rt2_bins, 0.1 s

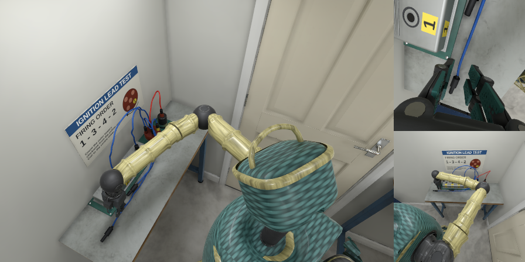R 562 271 100, 6 16 -99, -88 -46 -12, 30. Base. Camera 31 272 1129, 49 -42 -76, -62 -78 3

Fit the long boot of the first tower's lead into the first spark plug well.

0 124 138 123 125 133 122 187 128 128 128
